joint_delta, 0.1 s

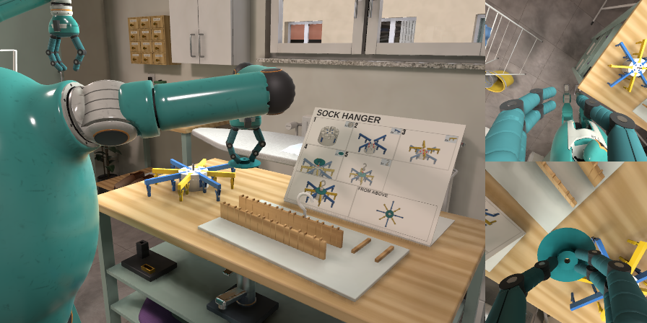R joints 63 89 -49 97 -83 91 98, 433 -435 134, 0 1 -100, -29 96 1, 24, tips 0 -21 145, 12 21 147, -12 19 146. L joints 120 48 -69 67 -70 113 -38, 491 128 387, 0 0 -100, 0 -100 0, 30, tips 0 24 146, 12 -23 147, -12 -23 147. Torso joints 482. Base. Camera -675 -609 453, 95 15 -28, 16 -99 0

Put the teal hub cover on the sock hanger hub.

R562394485449460539611485t500509497i500492498m500493498 L499500500500500500500499t500500500i500500500m500500500
